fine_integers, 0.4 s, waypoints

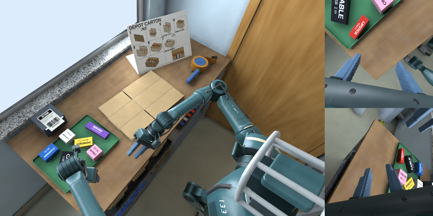R 506 -10 132, 33 70 -63, 66 31 69, 30. L 608 174 160, 6 -12 -99, -90 -43 0, 75. Base. Camera 297 299 1038, 19 -54 -82, -89 -44 9
50619,-1039,13173,-12543,-25326,-13376,3005,60764,17388,16049,25877,-16385,1742,7526,0,0,0

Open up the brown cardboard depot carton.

50623,-1072,13168,-12540,-25320,-13380,3005,60765,17344,16048,25880,-16394,1734,7526,3091,201,-2002
